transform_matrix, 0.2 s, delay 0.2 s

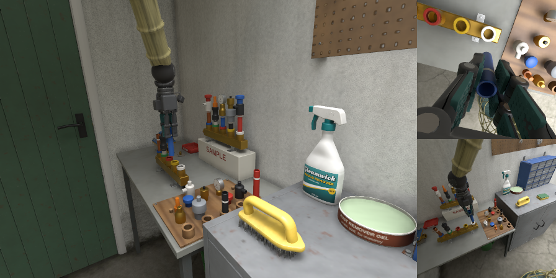R 760 -165 246, -1 -1 -100, -68 -73 1, 18. Camera 16 -543 449, 92 27 -28, 27 -96 -4
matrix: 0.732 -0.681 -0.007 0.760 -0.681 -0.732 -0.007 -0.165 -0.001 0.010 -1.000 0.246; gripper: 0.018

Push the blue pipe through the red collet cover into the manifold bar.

matrix: 0.733 -0.681 -0.001 0.842 -0.681 -0.733 -0.005 -0.114 0.003 0.004 -1.000 0.259; gripper: 0.000
